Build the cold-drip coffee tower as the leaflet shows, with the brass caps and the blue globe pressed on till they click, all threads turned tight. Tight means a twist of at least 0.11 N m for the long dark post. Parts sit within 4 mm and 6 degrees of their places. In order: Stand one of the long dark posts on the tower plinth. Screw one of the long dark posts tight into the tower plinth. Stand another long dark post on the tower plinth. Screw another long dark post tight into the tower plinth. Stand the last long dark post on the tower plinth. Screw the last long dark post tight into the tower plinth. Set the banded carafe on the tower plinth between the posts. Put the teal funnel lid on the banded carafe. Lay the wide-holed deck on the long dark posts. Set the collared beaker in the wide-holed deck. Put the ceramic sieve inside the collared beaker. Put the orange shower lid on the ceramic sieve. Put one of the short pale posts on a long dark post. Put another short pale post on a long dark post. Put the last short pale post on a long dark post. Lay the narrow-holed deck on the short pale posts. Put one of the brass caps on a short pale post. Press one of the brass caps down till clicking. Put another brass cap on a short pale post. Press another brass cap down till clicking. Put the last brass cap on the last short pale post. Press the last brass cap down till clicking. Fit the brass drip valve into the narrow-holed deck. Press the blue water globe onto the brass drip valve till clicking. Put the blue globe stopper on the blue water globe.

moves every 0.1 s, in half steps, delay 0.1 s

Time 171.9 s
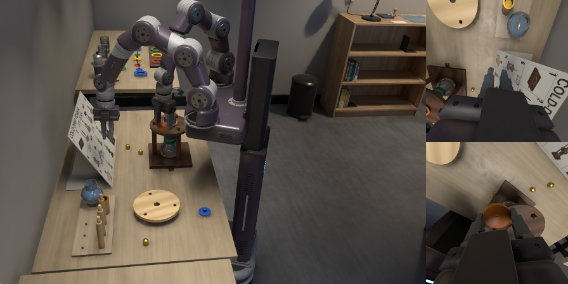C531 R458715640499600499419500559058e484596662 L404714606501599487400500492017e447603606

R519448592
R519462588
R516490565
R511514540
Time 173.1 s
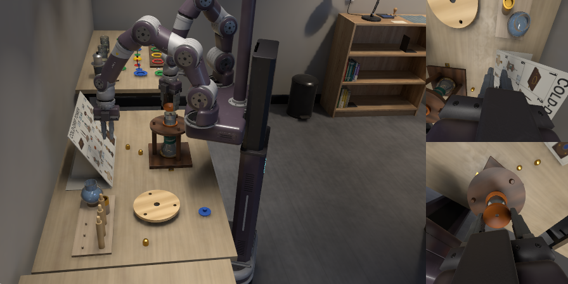C531 R463708664500600500420500559058e492588678 L404714606501599487400500492017e447603606

R502522499
R503518501500500500500
R503518501
R503514501
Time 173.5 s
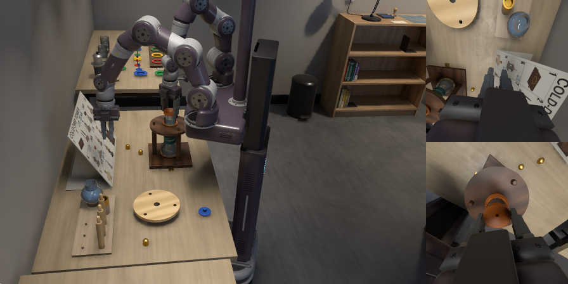C531 R463713664500600500420500560058e487592676 L404714606501599487400500492017e447603606

hold
hold
R503506501
R503502501500500500516 L501500497500500500525
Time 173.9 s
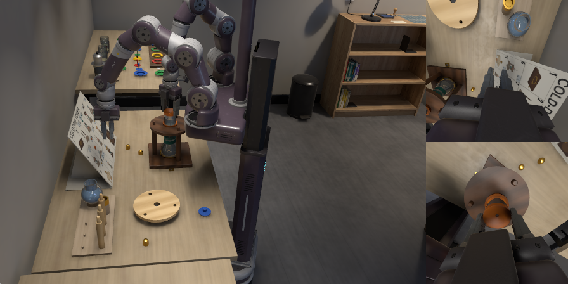C531 R463713664500600500420500560058e487592676 L404714606501599487400499492017e447603606

L509510479502508499500
R503498501 L516524455503518501500
R503476501 L520536434504524500500
R501456506500504500500 L527542421506530499500
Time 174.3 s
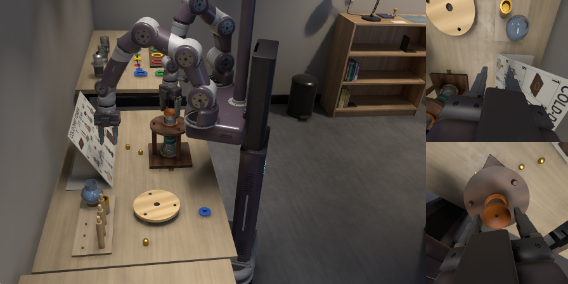C531 R463713665500600500420500560074e487592676 L406718599500599489400500501042e446603603

R491458533500518500500 L529544417506532499500
R479474565500530500500 L528546415504532500500
R468490591500538500500 L526546415504532500500
R464502607502542499500 L528546415504532500500
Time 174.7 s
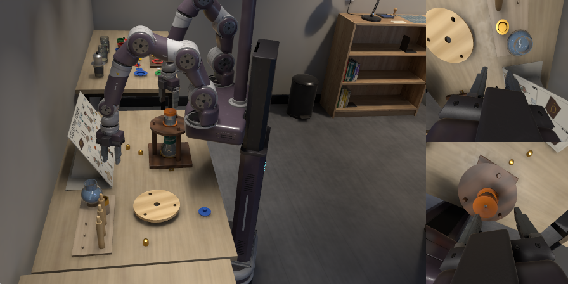C531 R460706671500600499428501569074e492588682 L411727583498600493402500521042e443608591

R464506612503544501500 L528546415503532498500
R464506612503544501500 L527546416503532498500
R467512610503544501500 L527544416503532498500
R470522602504540500500 L525540422503528498500
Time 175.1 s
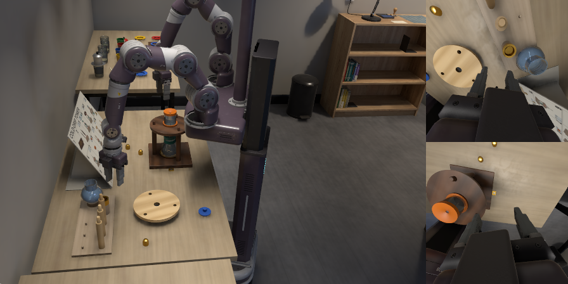C531 R450707697500600498457502590074e486589692 L417739562499600498412500547042e441615575

R478532572504532500500 L520532441502522499500
R490536540503524501500 L514520460501516497500
R499524519 L509508479499508498500
R500506509503504501500
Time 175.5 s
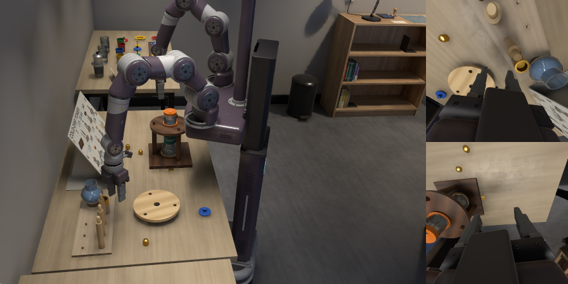C531 R446714710501600499477501597074e478595701 L420745551500600500420500560042e441622563

L502498499
R503500501
hold
hold
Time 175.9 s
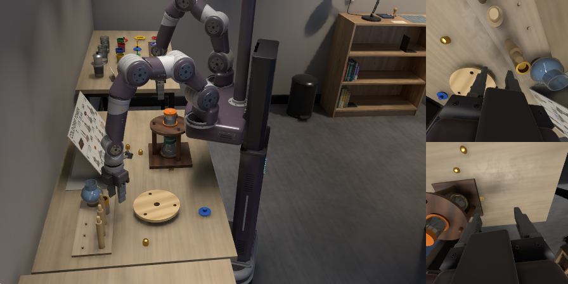C531 R446714710501600500478500598074e478595701 L420745550500600500420500560042e441622562

hold
R503500501
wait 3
R503494501 L503494501
R503482501e498482501 L503482501e499484498
R503464501e497464502 L501464502e497466499
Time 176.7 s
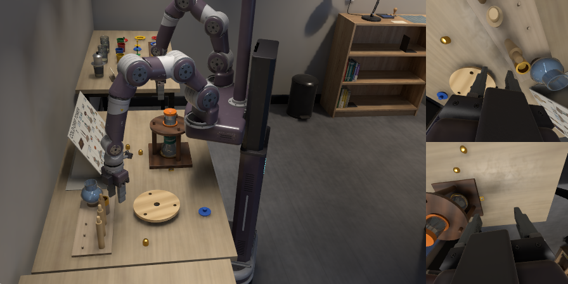C531 R446714710501600500478500598074e478595701 L420745550500600500420500560042e441622563

R501452502e495452503 L501452502e497454499
R501448502e498448501 L503446501e500450500
R503448501e500450500 L503448501e502450499
R503454501e498456501 L503454501e499456498
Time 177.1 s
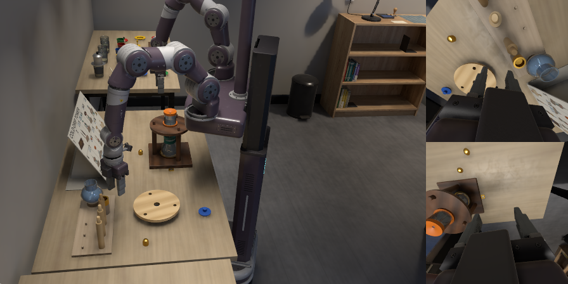C531 R446704710500600500478500598074e477586701 L420735550500600500420500560042e441612563

R503468501e497468502 L503466501e497468499
R503486501e497484502
hold
hold
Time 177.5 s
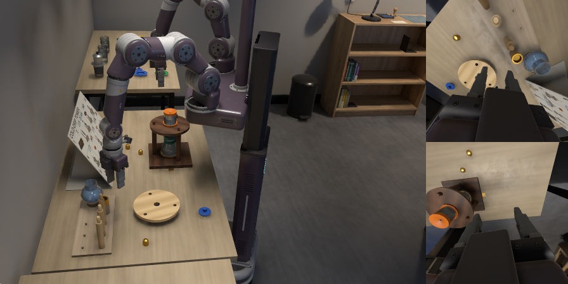C531 R446698710501600500478500598074e477578701 L421728550500600500420500560042e441605562

hold
hold
R477498508 L474496487
R451498516 L445496471
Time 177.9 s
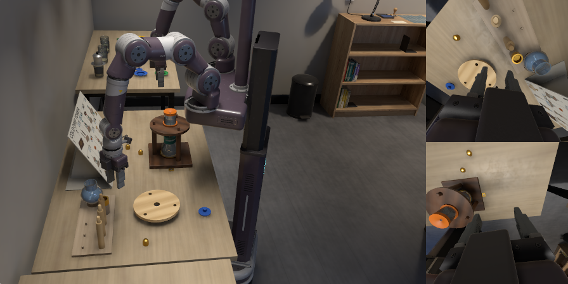C531 R446698710501600500478500598074e477578701 L420728550500600500420500560042e441605562

R434500521 L441498469
R427500525 L451498474
R441500522 L474496487
R460498515 L495496496
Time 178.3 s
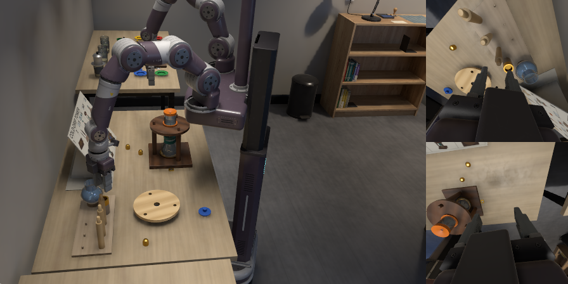C531 R433698714501600500478500598074e470583703 L409728544501600500420500560042e438609561

R482496508
hold
hold
hold
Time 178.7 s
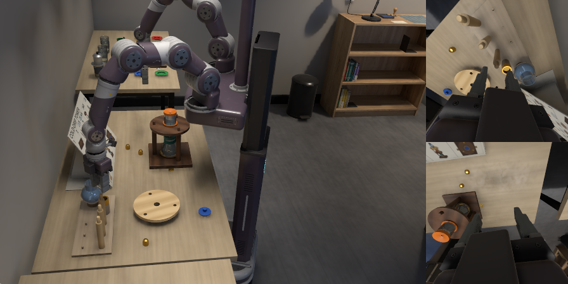C531 R427697716501600500478500598074e467585704 L408728543500600500420500560042e438610561

L499524498501500502500
L498550497
L501562497
L502562499
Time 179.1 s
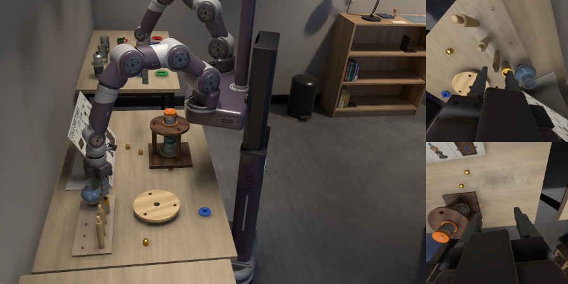C531 R427698716501600500478500598074e467585704 L408732543500600500420500560042e436615559

L501558502
L501550502
L501538502
L503524501499500503470
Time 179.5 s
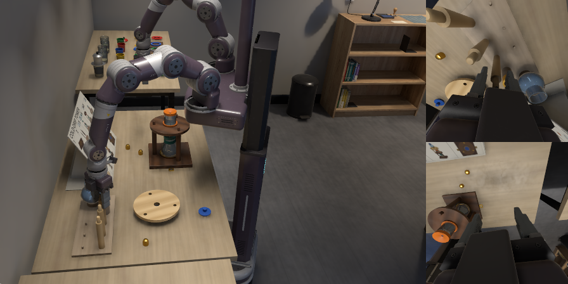C531 R427697716501600500478500598074e467585704 L407747543500600501420500560042e434626558

L504510503
hold
L501500502500500500500
R501500502
